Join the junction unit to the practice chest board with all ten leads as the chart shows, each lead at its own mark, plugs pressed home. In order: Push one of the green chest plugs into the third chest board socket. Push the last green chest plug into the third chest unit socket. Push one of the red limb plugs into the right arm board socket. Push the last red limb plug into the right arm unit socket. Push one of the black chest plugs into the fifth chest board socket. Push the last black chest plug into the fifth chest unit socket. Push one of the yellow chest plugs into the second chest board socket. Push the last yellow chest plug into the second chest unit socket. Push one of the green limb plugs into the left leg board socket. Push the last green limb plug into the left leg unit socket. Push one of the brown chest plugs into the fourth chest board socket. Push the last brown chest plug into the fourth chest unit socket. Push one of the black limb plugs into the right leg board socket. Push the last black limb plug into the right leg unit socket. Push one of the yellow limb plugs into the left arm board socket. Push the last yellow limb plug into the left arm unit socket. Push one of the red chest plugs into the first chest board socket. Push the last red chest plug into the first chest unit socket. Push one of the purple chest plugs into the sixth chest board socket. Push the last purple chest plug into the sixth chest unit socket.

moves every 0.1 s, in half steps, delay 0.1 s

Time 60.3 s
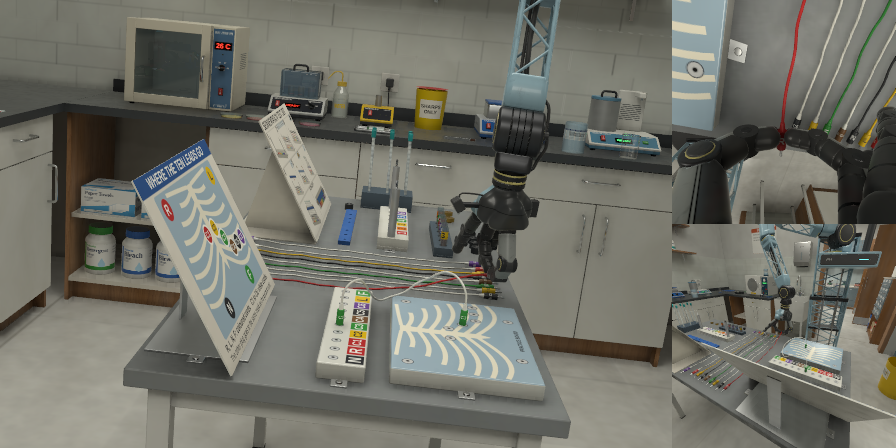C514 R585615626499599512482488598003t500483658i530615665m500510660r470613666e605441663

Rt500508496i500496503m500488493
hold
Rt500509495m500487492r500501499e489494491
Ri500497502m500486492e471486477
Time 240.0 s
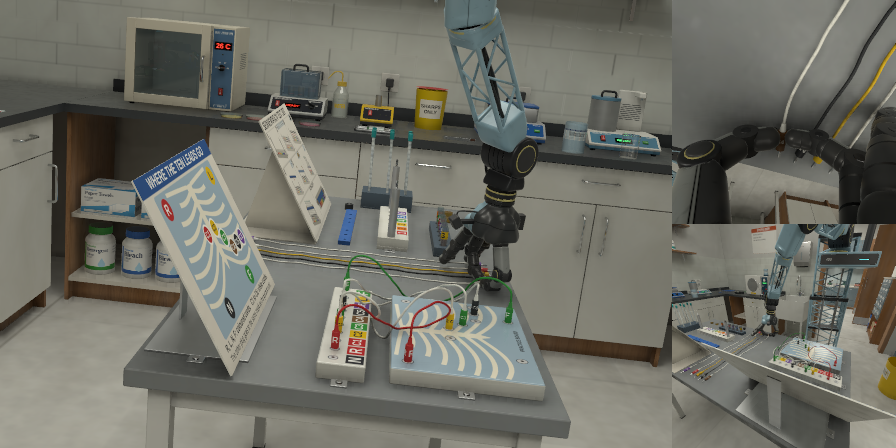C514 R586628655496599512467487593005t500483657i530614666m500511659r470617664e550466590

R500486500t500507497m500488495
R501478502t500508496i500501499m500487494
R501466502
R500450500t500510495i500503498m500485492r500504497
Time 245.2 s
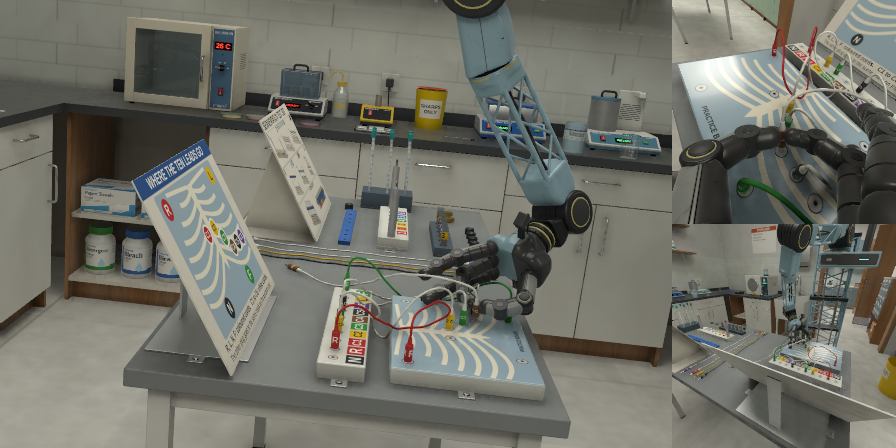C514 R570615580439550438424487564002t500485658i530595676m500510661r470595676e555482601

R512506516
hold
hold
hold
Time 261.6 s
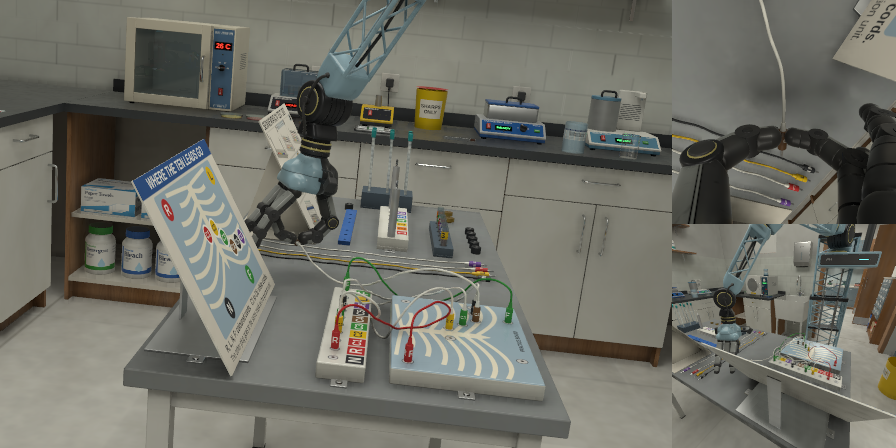C514 R491614650490599496409489460003t500485658i530598674m500511661r470605672e557455610

Ri500498501
hold
hold
R503496498
R510490497497500500500
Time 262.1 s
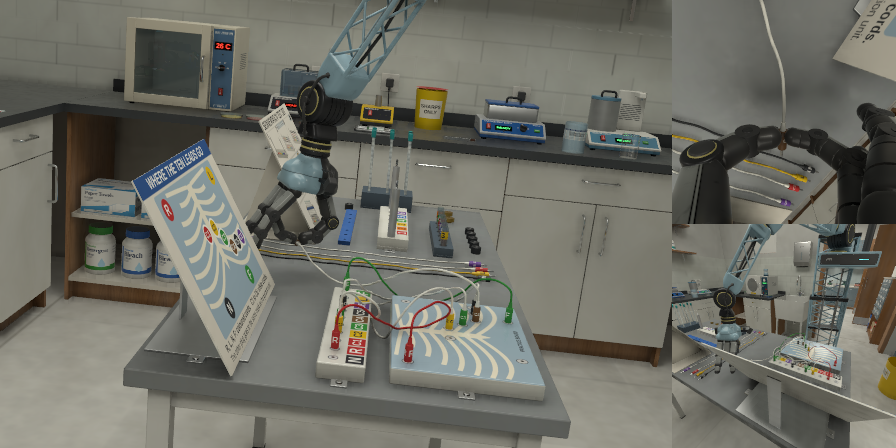C514 R491614649490599495409489460003t500485658i530596675m500511661r470602674e557455610

R524478492493498498500e501472494
R540466491491498494500e498462487
R557454480486498491500e496450478
R576446475482498489500e505438489
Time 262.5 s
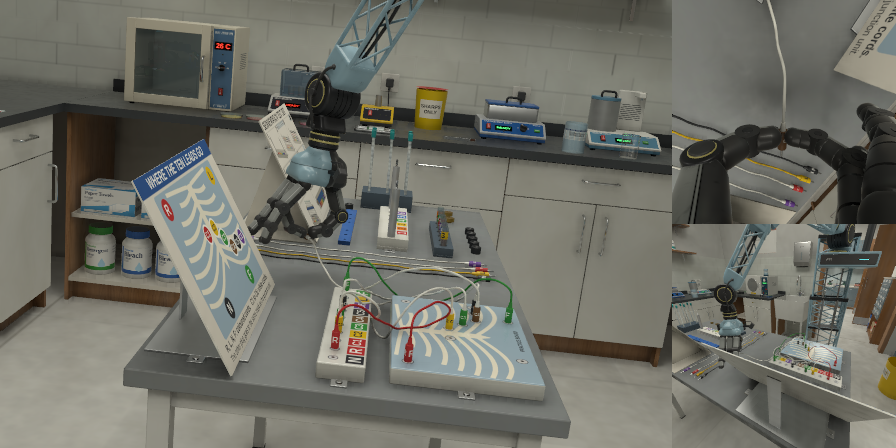C514 R497609648492599491409489459003t500485658i530596675m500511661r470602674e557450609

R594442466475498486500
R609450460470498482500
R621466452469498481500e525456534
R625486448469498481500e524476540
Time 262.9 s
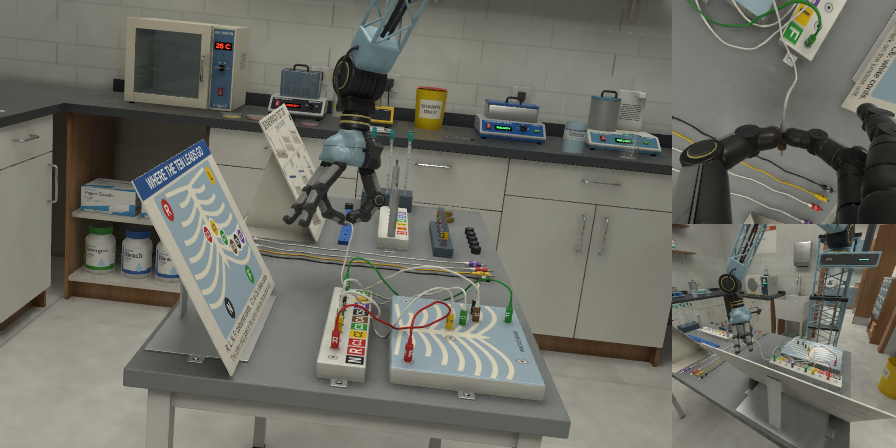C514 R517599640501597474409490460003t500485658i530596675m500511661r470602674e560437610

R629498446469498481500e523490542
R628504444469498481500e522498541
R612504433466498480500
R592504416462498478500
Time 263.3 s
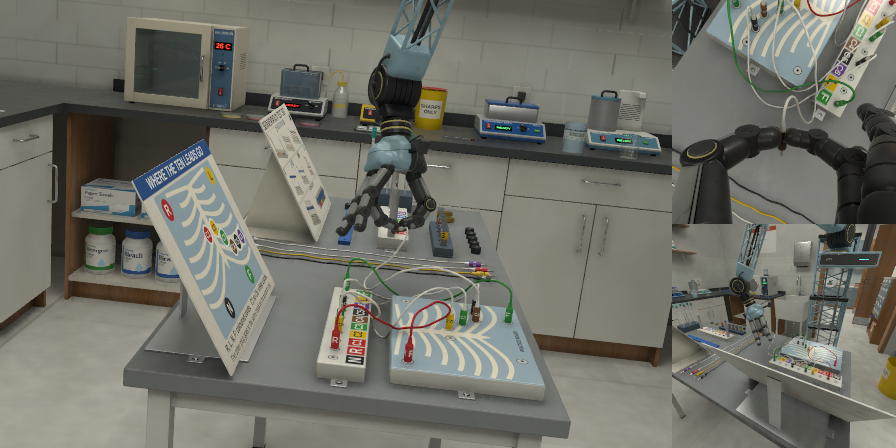C514 R542598628512589456408493461003t500485658i530596675m500511661r470602674e565432618

R543504397459500478500e491554509
R488504382459500478500e481566491
R446504378462500478500e473578477
R426504378467500482500e471578467
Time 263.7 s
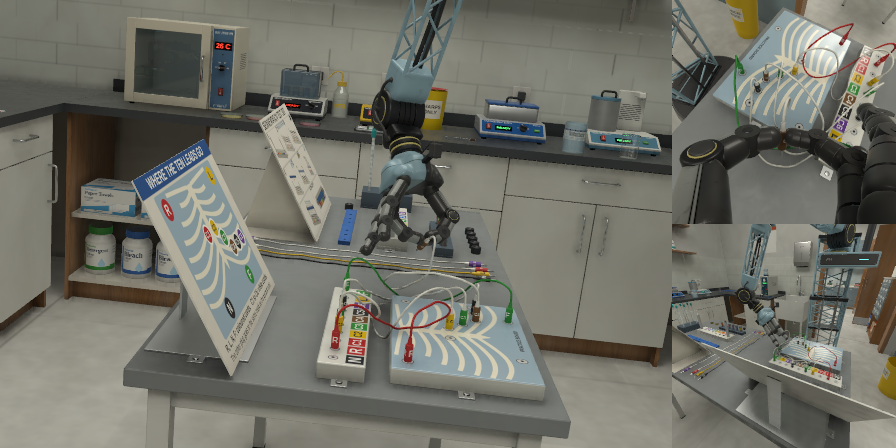C514 R548598607523572434407495463003t500485658i530596675m500511661r470602674e564440620

R420504383471500484500e472582466
R418504384473500487500e477578465
R418510394477502489500
R422522403480502493500
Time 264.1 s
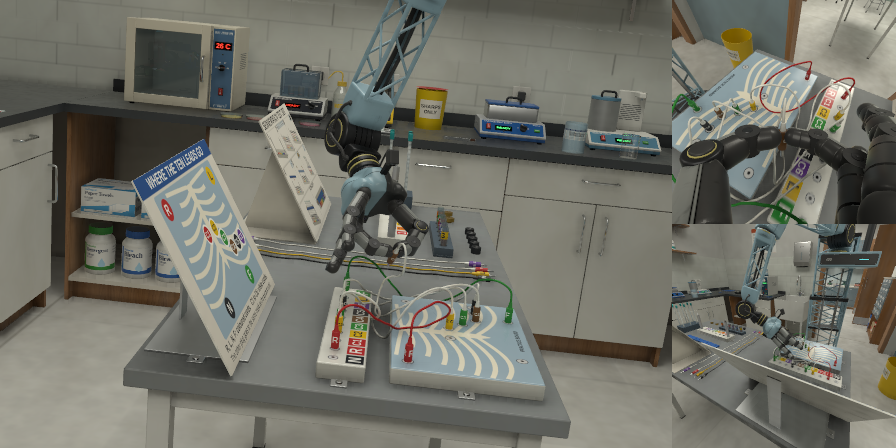C514 R532598584530555423407499462003t500485658i530596675m500511661r470602674e558455612

R431528422484502495500
R444530440489502495500
R458524459493504498500
R473518473
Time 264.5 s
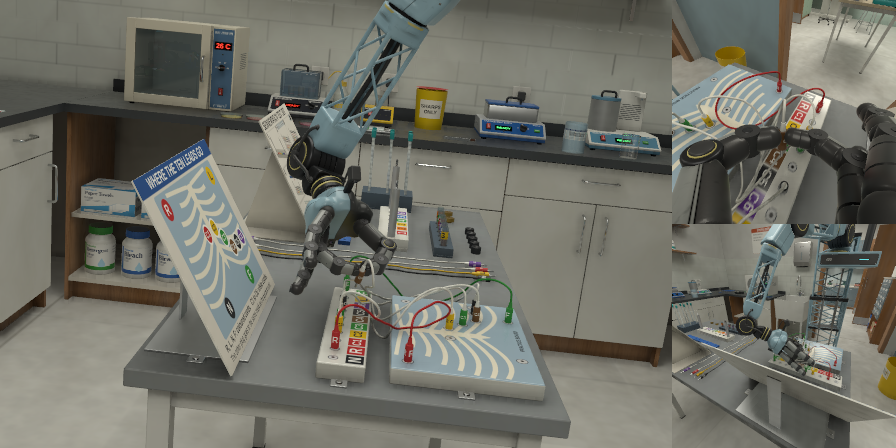C514 R519603569533547418407499463003t500485658i530596675m500511661r470602674e555472604

R486510488497502500500e504522502
R494504495
hold
R500500500
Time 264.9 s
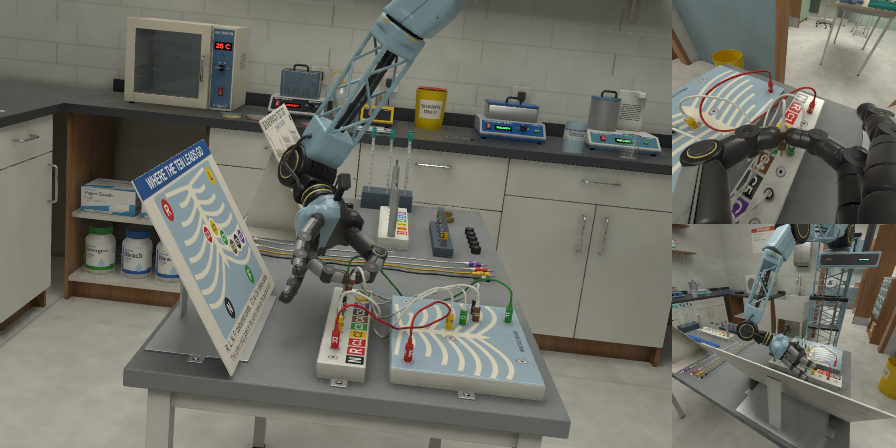C514 R516605566532545417407499463003t500485658i530596675m500511661r470602674e555478603

hold
hold
hold
R498514504
R495528506
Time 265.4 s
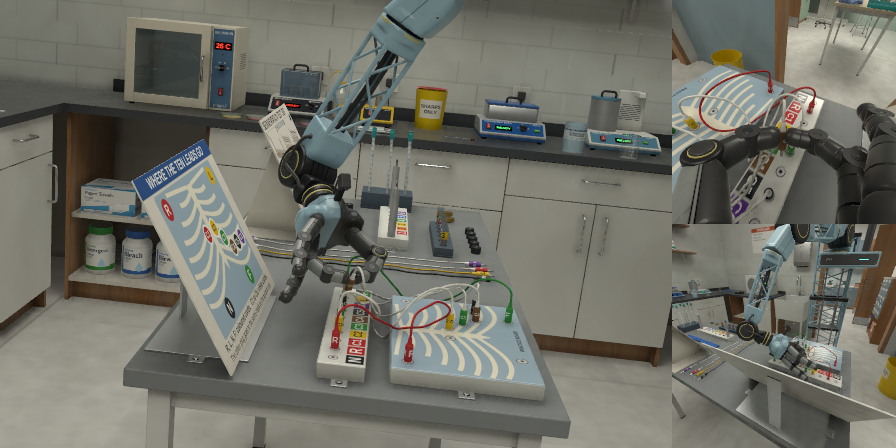C514 R516605566532545417407499464003t500485658i530596675m500511661r470602674e555478603

R496540508
R496540508
R499534506
R500522503
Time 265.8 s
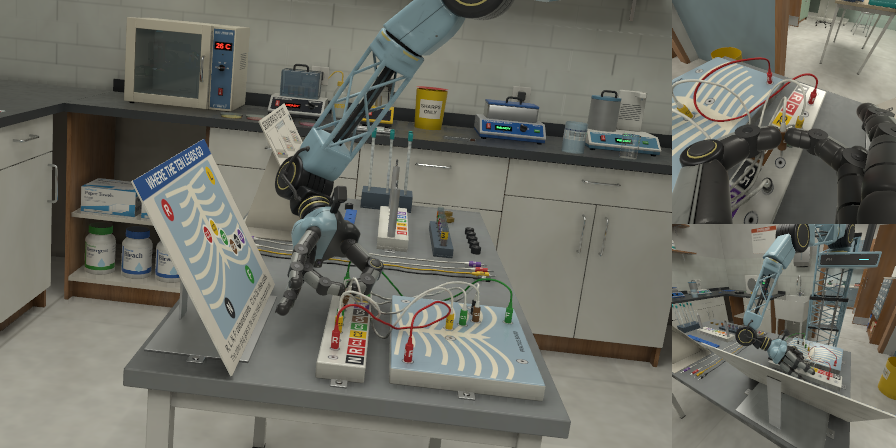C514 R515612568532545417407499463003t500485658i530596675m500511661r470602674e557487602

R500514500t500518488i500499501m500472479r500506496
R502512499
R500510500
R498506504
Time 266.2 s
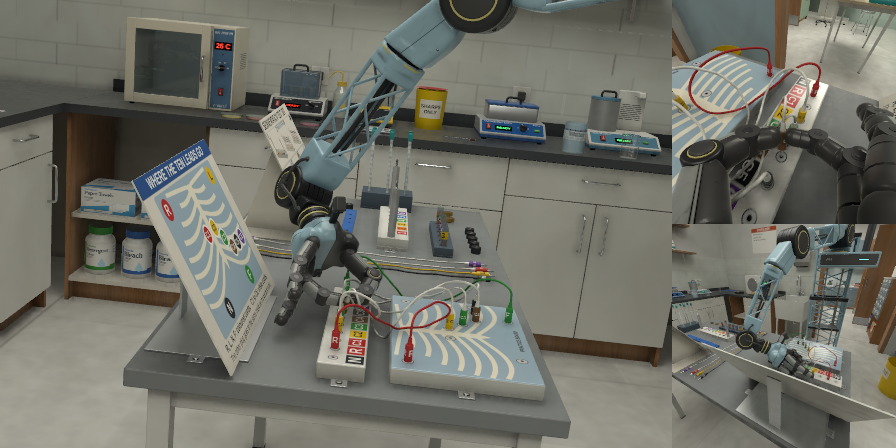C514 R515615568532545417407499464002t500485658i530595676m500511661r470603673e558491602

R498506507
R495506511
R493506515
R493506518
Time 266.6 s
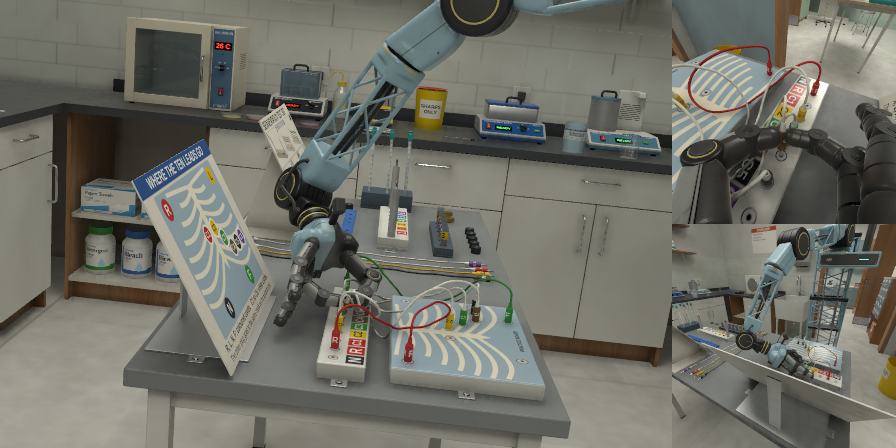C514 R515616568532545417407499463002t500485658i530595676m500510661r470603673e558492602

R493506520
R493506520
R494504519e508510511
R495504516e508508511
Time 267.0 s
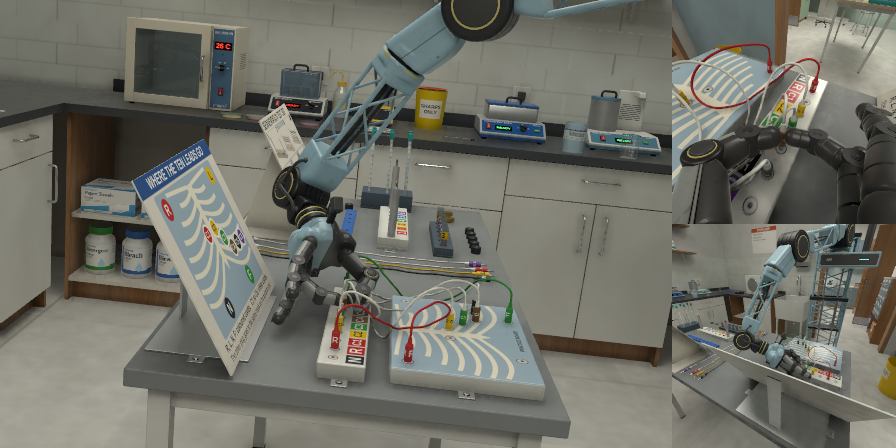C514 R514616571532544416407499464003t500485659i530595676m500511661r470603673e559494603

R495504514
hold
hold
hold
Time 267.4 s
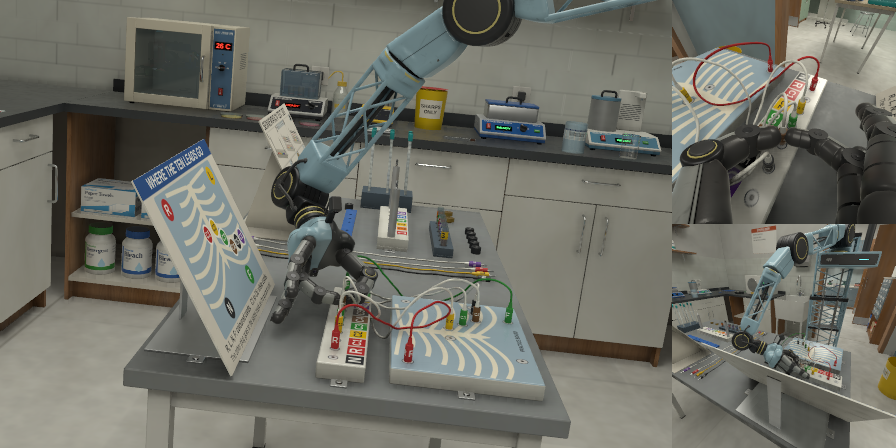C514 R513616572532544416407499463003t500485659i530595676m500511662r470603673e560496604

hold
R500504503
R500504497
R500506497
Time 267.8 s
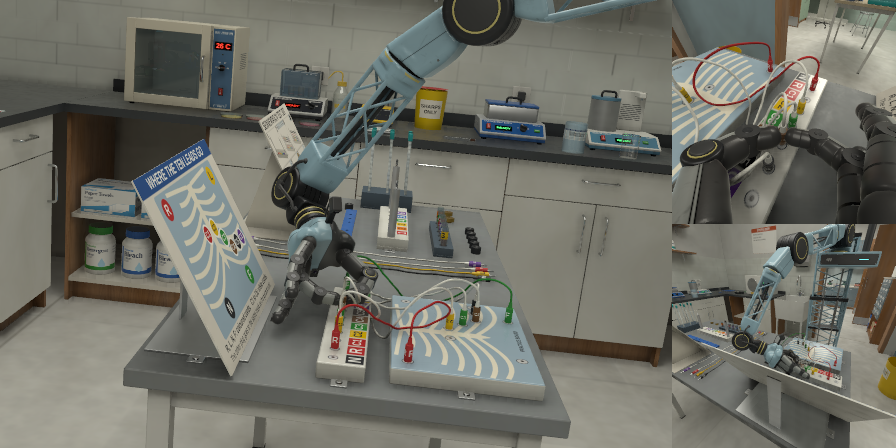C514 R514616572532544416407499464003t500485659i530595676m500511662r470603673e560496604

R500508500
R498510501
R498510504
R496512505
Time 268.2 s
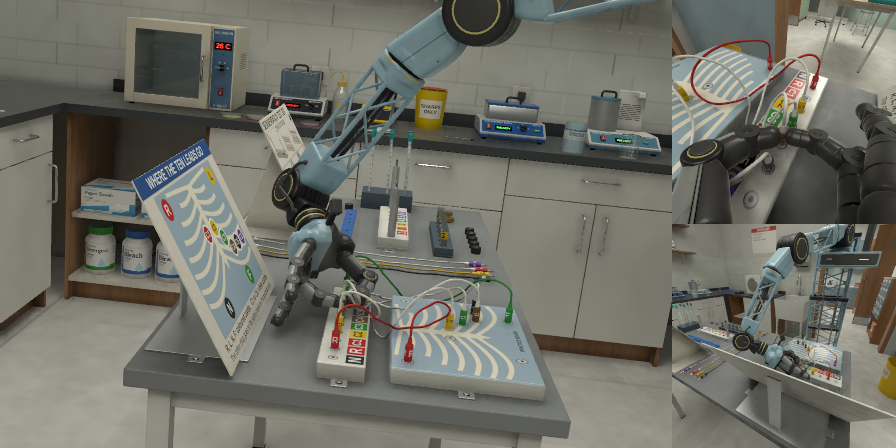C514 R514617571532545416407499464003t500485659i530595676m500511662r470603673e559496604

R496514505
hold
hold
hold
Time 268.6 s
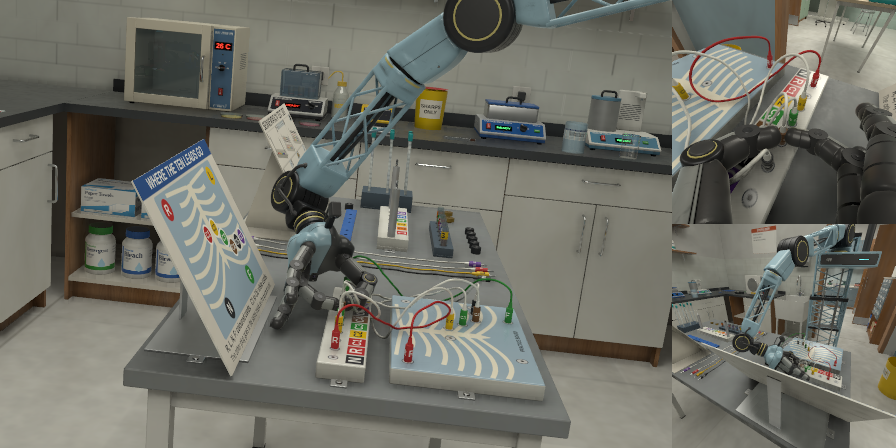C514 R513618572532544416407499464003t500485659i530595676m500511661r470603673e560498603

hold
Rt500519487m500471479r500506496
Rt500514491i500508496m500479485
Rt500503496i500519490m500495494r500512492
Rt500495499i500522486m500506498r500519486
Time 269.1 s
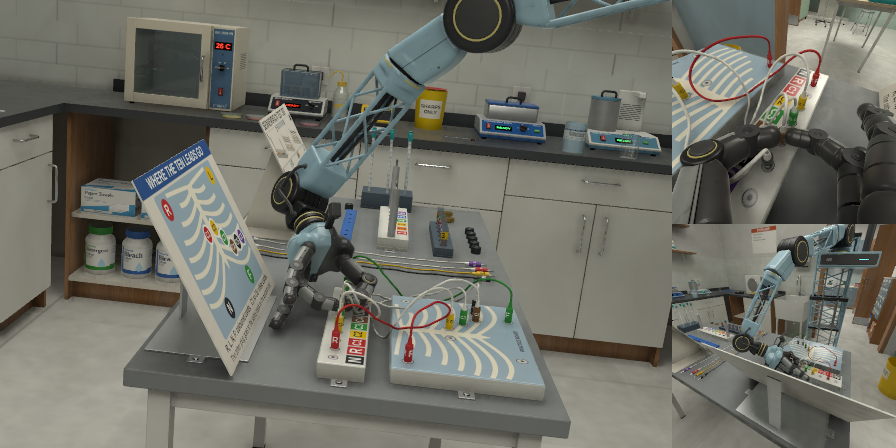C514 R513619572532544416407499464003t500484659i530599675m500511661r470605672e560499603

R498502504t500494500i500520486m500508499
Rt500494499i500511491m500509500r500509492
Ri500509492m500505501r500505496
Rt500497499m500501500r500505496
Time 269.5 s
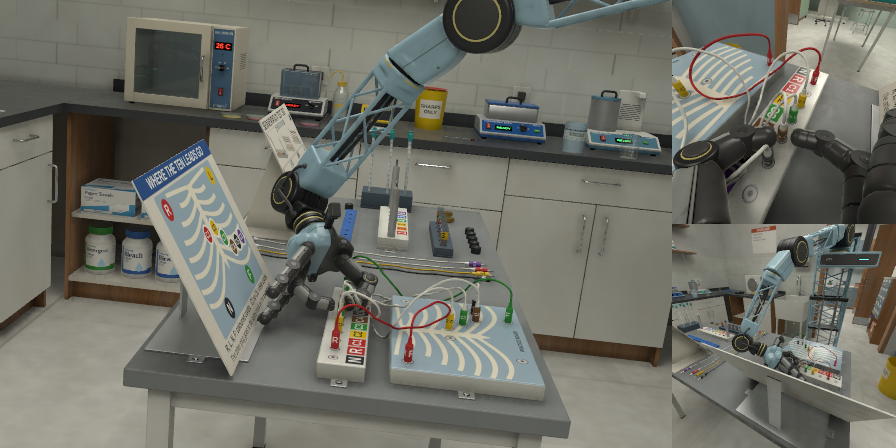C514 R513619572532545417407499464016t500479658i530621660m500519660r470619662e560499603

Ri500503497r500505496
Ri500505496r500504496
Rt500500501
Ri500503497r500502498
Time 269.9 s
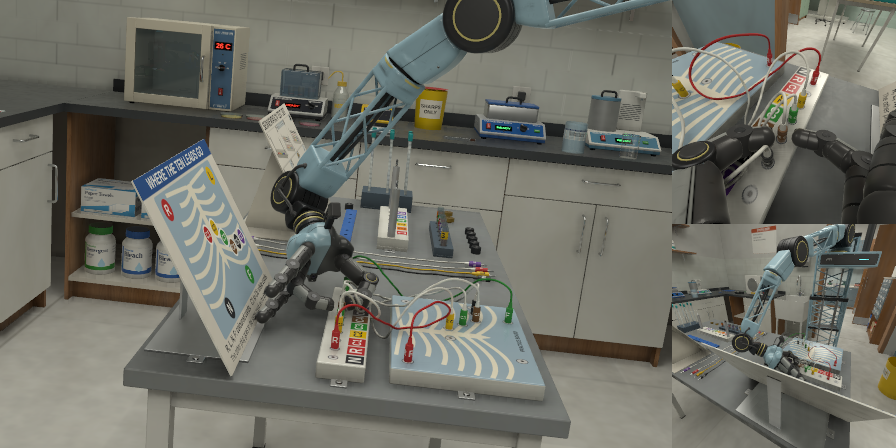C514 R513619572532545417407499464018t500477657i530623658m500519660r470623659e560498603

R500498500503500500500t500502501r500504496
R500490497511500505500
R501478494520500507500e463402470
R502468493528500507500e458376456
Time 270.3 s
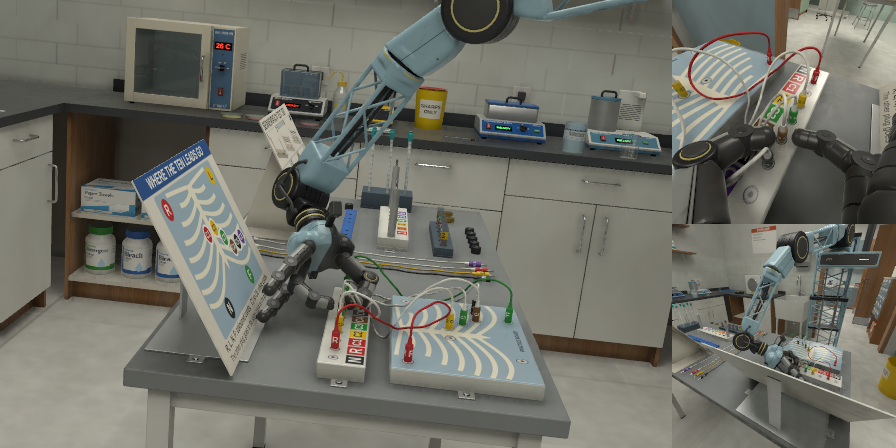C514 R513618572531549419407499464017t500479658i530625657m500519660r470622659e559495603

R504468495530500508500r500503497e464378454
R503478498521500505500e480418470
hold
Rr500503497
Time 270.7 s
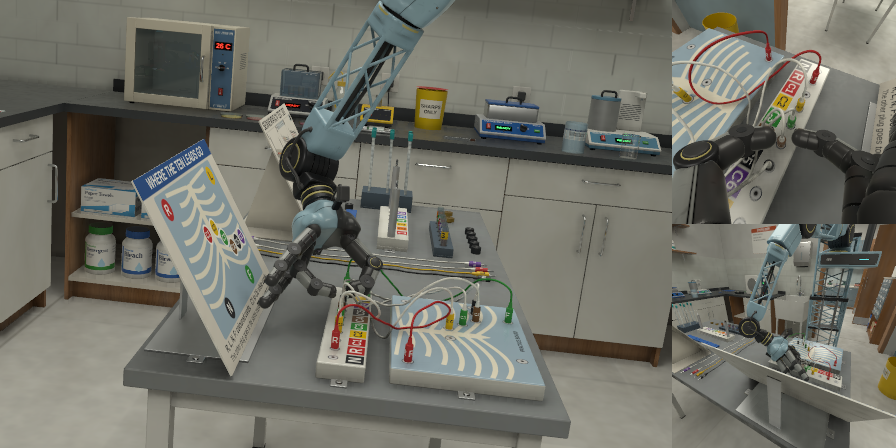C514 R514613571528563427406501465017t500479658i530625657m500519660r470622660e552473596

hold
hold
Rt500503499m500497500
Rt500505499m500495500
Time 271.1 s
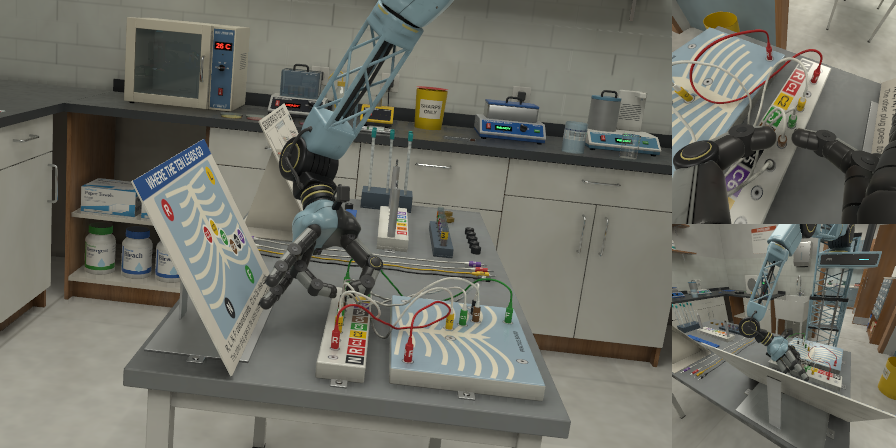C514 R514613572529563428407501464017t500479658i530625657m500519660r470621661e552473595

Rt500505500
Rt500504500m500495500
Rt500503500m500495500
Rt500503500m500495500
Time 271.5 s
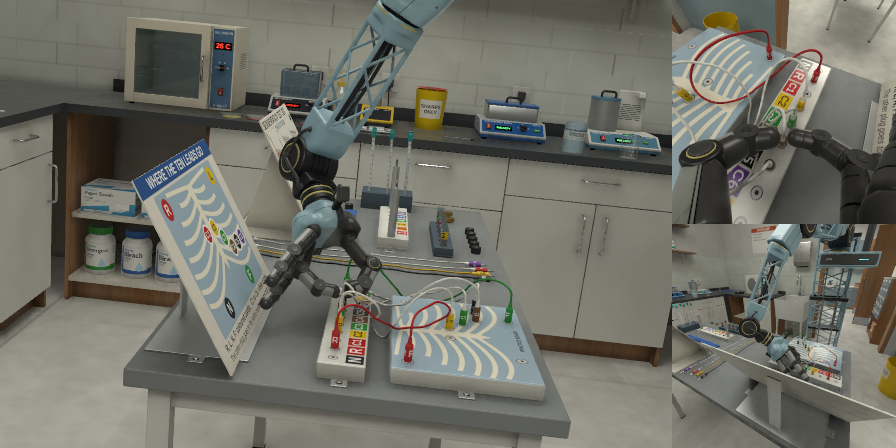C514 R514613571529563428407501464006t500484658i530625657m500513660r470621661e552473595

Rt500504500m500495500
Rt500504500m500496500
R500502500t500505500m500495500
R499506498m500494500
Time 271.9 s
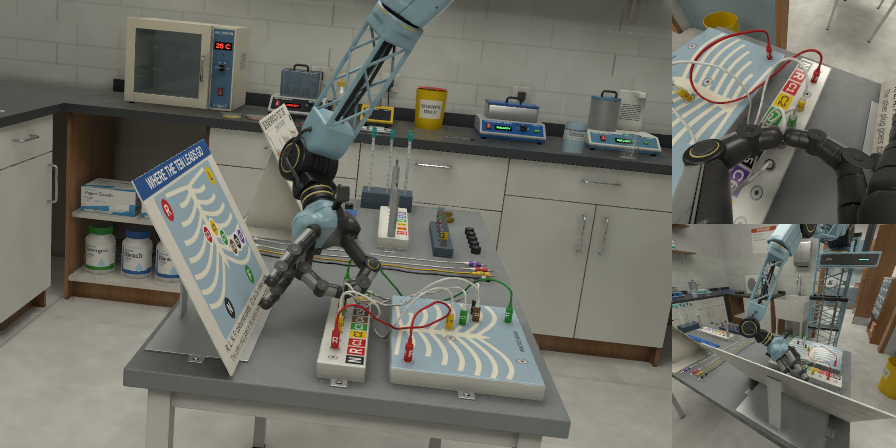C514 R514613571529563428407501464000t500487659i530625657m500509661r470621661e552473595

R500510497t500501499m500498499
R500514497t500507495i500497503m500488493r500502498
R500516497t500514490i500493506m500479485r500499501
R500518497t500519487i500493506m500472479r500495504
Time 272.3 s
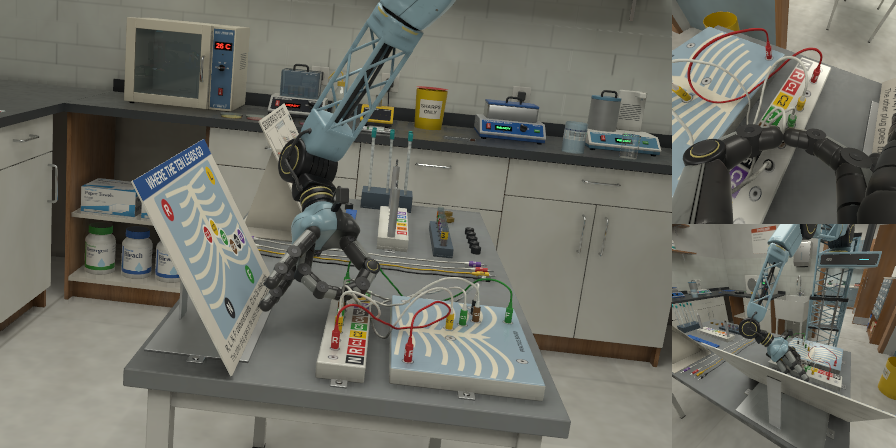C514 R513614571529563428407501464000t500487659i530624658m500509661r470620661e552474595

R502518499i500492506r500493505
R500518500i500492506r500492506
R500518503i500492506r500492505
R499518506i500492505r500492505
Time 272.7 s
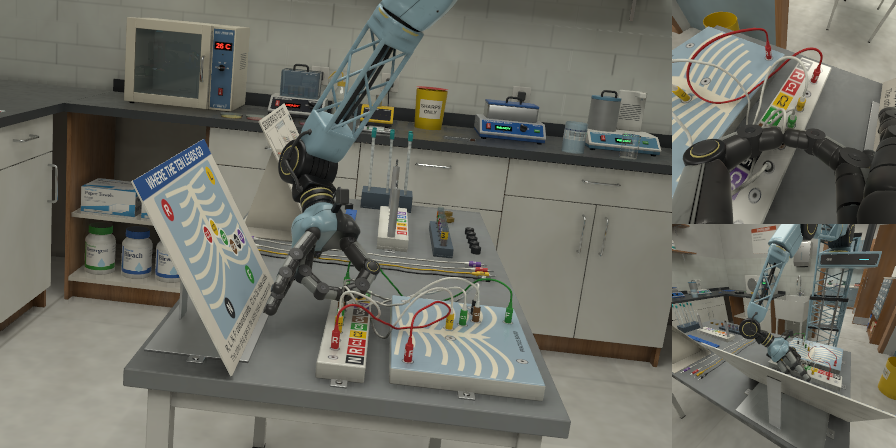C514 R514614571529563428407501464000t500487658i530614666m500508660r470612667e552474595

Ri500492505
R499518506501500502500i500492505r500493504
Ri500492505r500493504
hold
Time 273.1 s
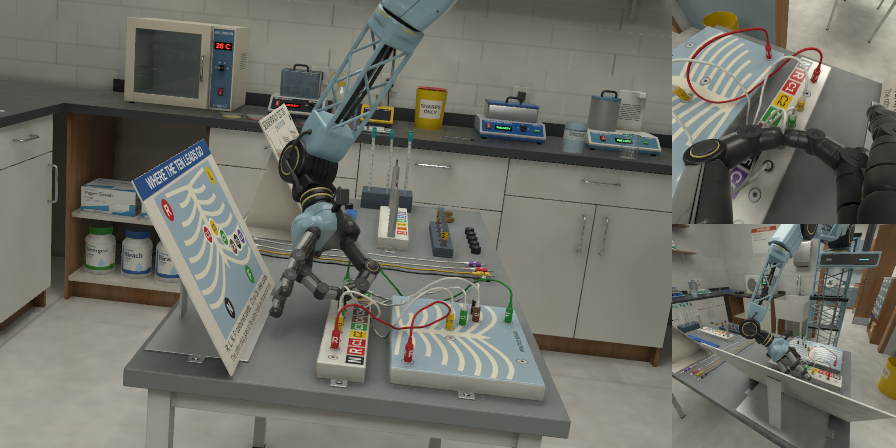C514 R514614571528563428407501464000t500487658i530604672m500508660r470603672e552474595

hold
R499514506t500517489i500499500m500475482r500499500
R499510506t500507494i500510494m500489491r500510494
R499504506t500494499i500516490m500507498r500516490
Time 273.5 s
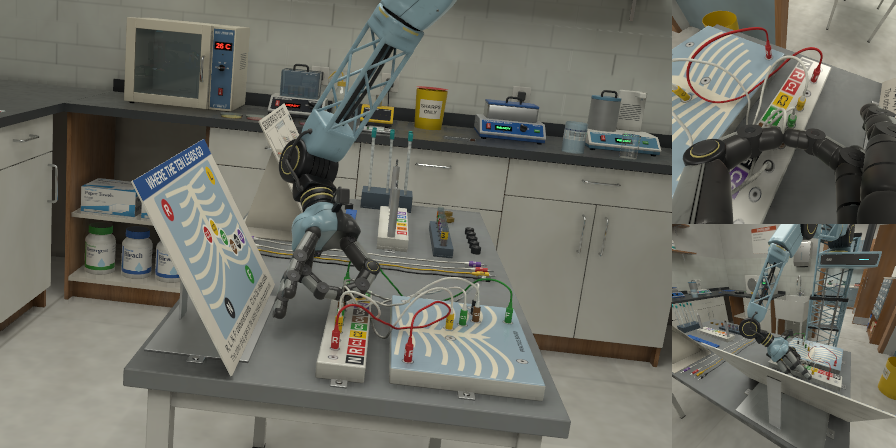C514 R514614571528563428407501464000t500487658i530600674m500508660r470599674e552474595

R501496504t500488501i500516489m500515500r500518488
R500482503t500487502i500514490m500516501r500515489
R500466500t500491501i500511491m500511502r500511491
R494448509t500496500m500503501
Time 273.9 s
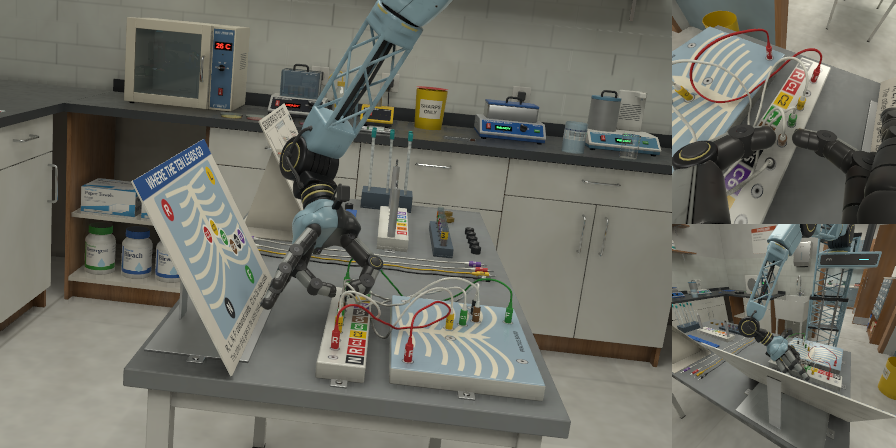C514 R513612572528563428407501464021t500477659i530619662m500522660r470620661e552472595

R493436520t500499499
R501430539510508503500m500499500
R519434553519518506500i500501499e495388466
R531444556529526509500e498374450
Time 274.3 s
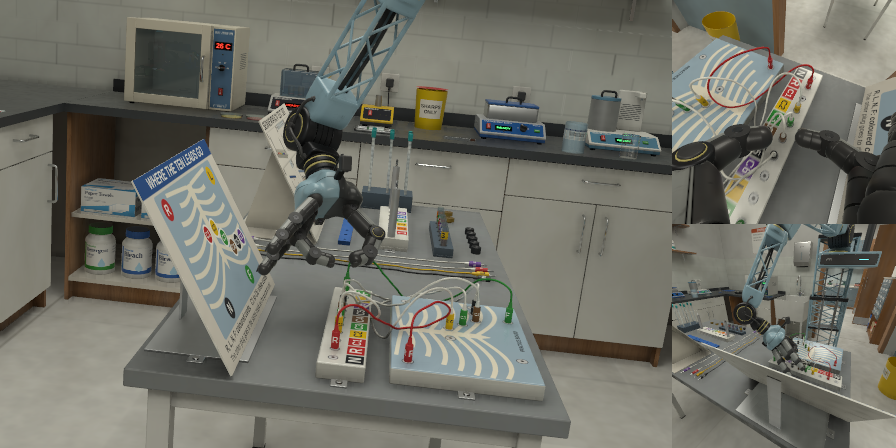C514 R513600577524567429405501468025t500475658i530624657m500523660r470624657e551460595

R540462548534532510500e506376454
R546476543539536509500
R553482546542540507500
R565484559545550504500
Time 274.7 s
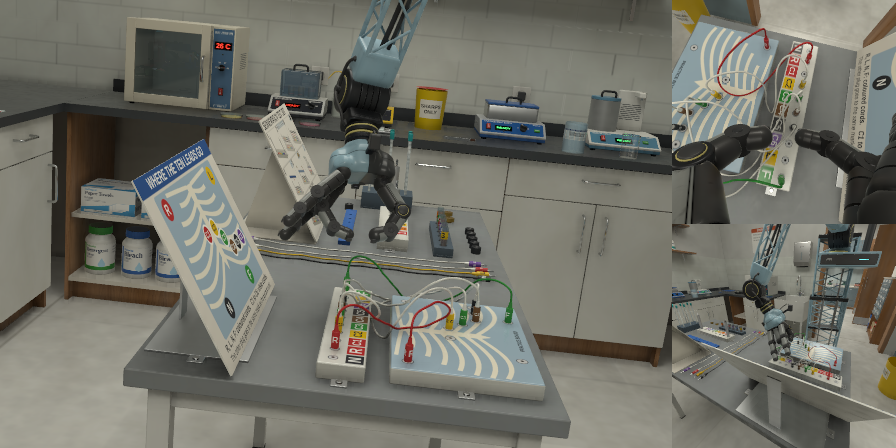C514 R521593588504583444400499491025t500475658i530625657m500523660r470624657e552435587

R581488577547562500500
R594496595544568495500
R595502599537568493500e527450530
R592506599531566492500e522472536
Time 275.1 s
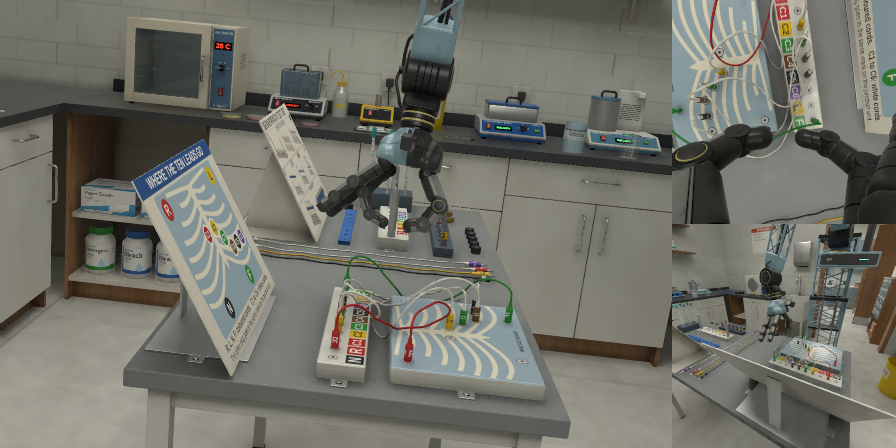C514 R537591605487596474406496533025t500475658i530625657m500523660r470624657e558417586

R589508598526564491500e517484537
R590508600522562489500e512496533
R589512601521562487500
R589514601518562487500
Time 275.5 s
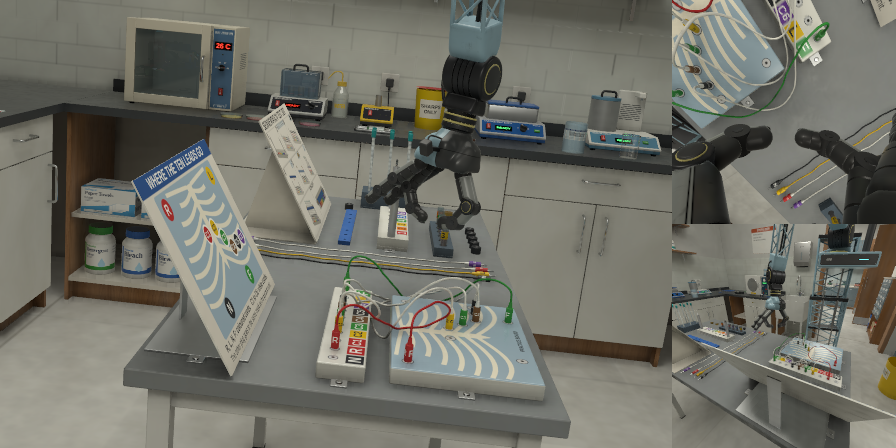C514 R555592625486599496429493570025t500475658i530625657m500523660r470624657e562412594

R587518602513562488500
R587524605510558490500e510530562
R585532604508552494500e510540565
R572552586505542496500e502562560
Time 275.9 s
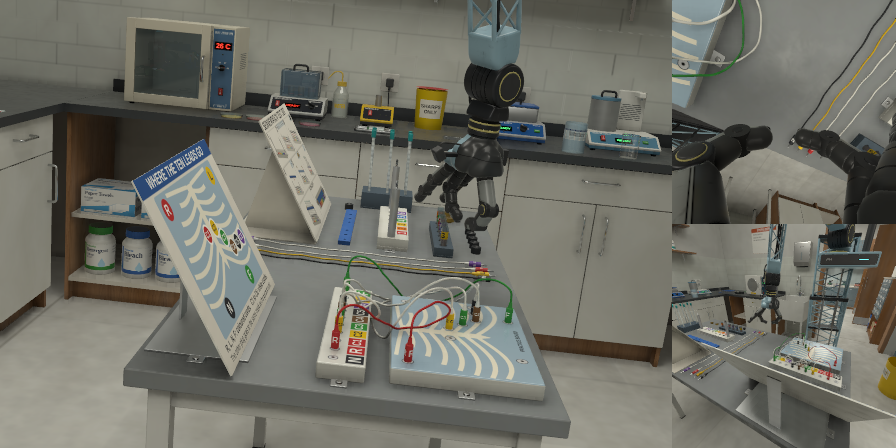C514 R573596646495599509463490592025t500475658i530625657m500523660r470624657e564416604

R558570569504534499500e496580552
R541576549503522500500e490586537
R529570533503514500500e488578521
R516550518e489558508
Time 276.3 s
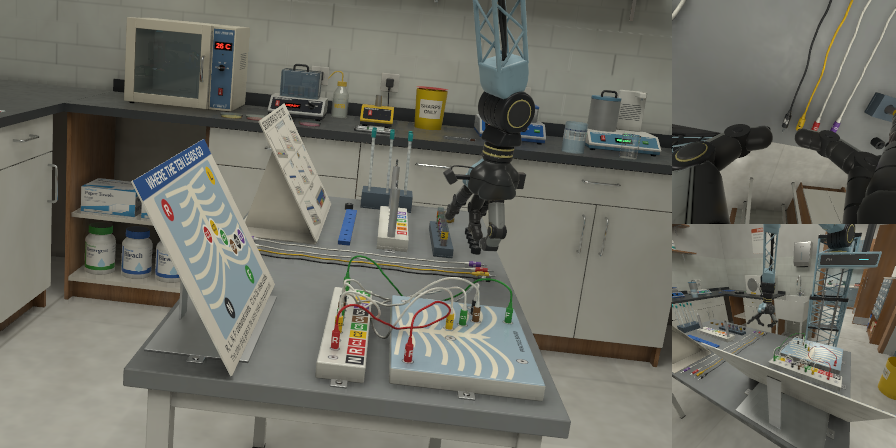C514 R585609659498599511483488598025t500475658i530625657m500523660r470624657e565429617

R510534510501504502500e490540500
R504514505
hold
hold
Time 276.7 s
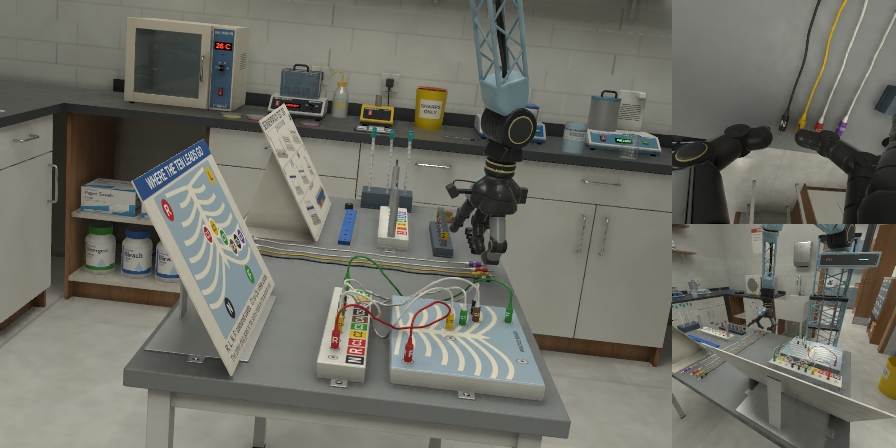C514 R586615661498599512486488598025t500475658i530625657m500523660r470624657e564438619

R500500500
hold
R500504500
R500512500500496500500
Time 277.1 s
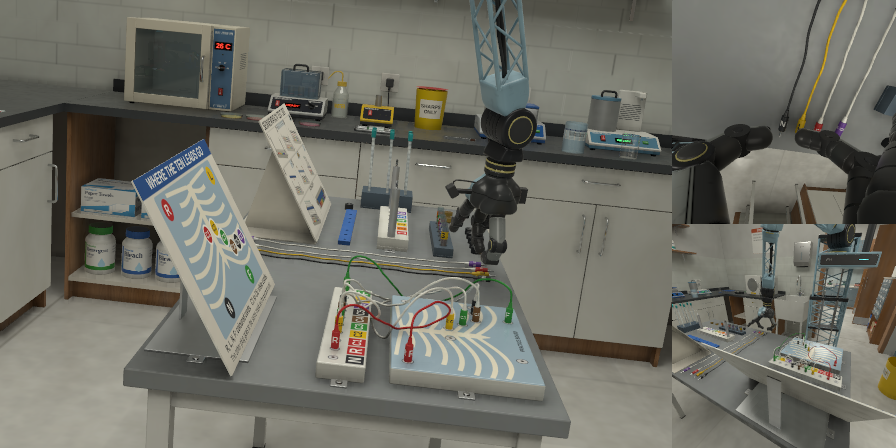C514 R586615661498599512486488598025t500475658i530625657m500523660r470624657e564438618

R501524502
R501540502502494499500
R501548502
R500544500500496500500
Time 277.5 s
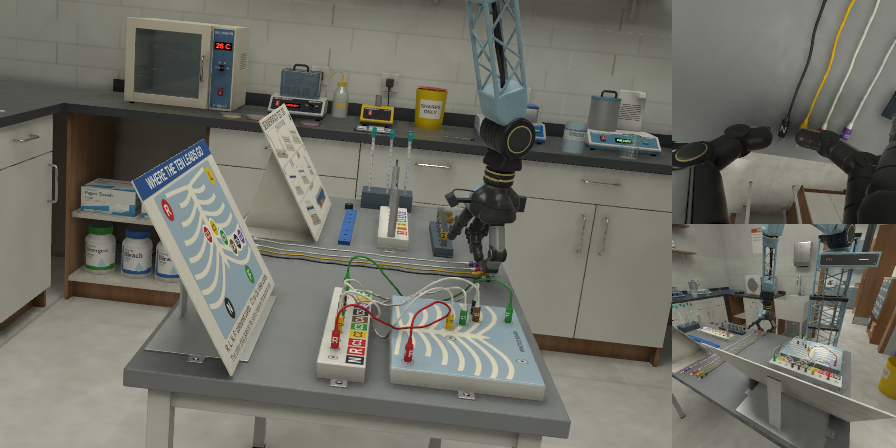C514 R586621661498599512483487598025t500475658i530625657m500523660r470624657e563443618

R500532500
R501522502
R500516497
R500508493e490516483
